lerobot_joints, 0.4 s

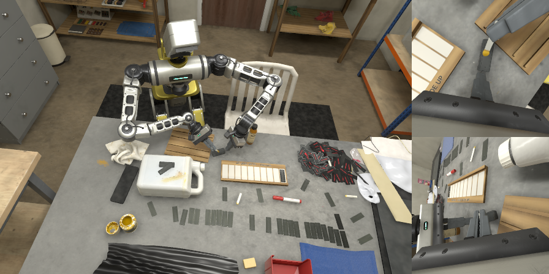R joints 71 18 -94 117 21 -65 122, 415 102 764, 59 53 -60, 6 -78 -63, 1. L joints 77 60 -87 111 -87 68 -38, 413 189 733, 2 -34 -94, -100 -7 0, 0. Torso joints 241. Base. Camera 1090 -158 1848, -56 18 -81, 25 97 4
{"right_j1.pos": 71.2, "right_j2.pos": 17.9, "right_j3.pos": -94.1, "right_j4.pos": 117.2, "right_j5.pos": 21.1, "right_j6.pos": -64.8, "right_j7.pos": 121.7, "right_grip.pos": 1, "left_j1.pos": 77.5, "left_j2.pos": 60.0, "left_j3.pos": -87.4, "left_j4.pos": 110.6, "left_j5.pos": -86.5, "left_j6.pos": 68.3, "left_j7.pos": -38.3, "left_grip.pos": 0, "t1.pos": 241.1, "forward.pos": 0.0, "left.pos": 0.0, "turn_left.pos": 0.0}

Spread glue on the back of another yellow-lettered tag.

{"right_j1.pos": 71.1, "right_j2.pos": 18.5, "right_j3.pos": -94.0, "right_j4.pos": 117.6, "right_j5.pos": 21.1, "right_j6.pos": -64.8, "right_j7.pos": 121.5, "right_grip.pos": 0, "left_j1.pos": 77.5, "left_j2.pos": 60.0, "left_j3.pos": -87.4, "left_j4.pos": 110.6, "left_j5.pos": -86.5, "left_j6.pos": 68.4, "left_j7.pos": -38.2, "left_grip.pos": 0, "t1.pos": 241.0, "forward.pos": -0.1, "left.pos": 0.0, "turn_left.pos": 0.0}
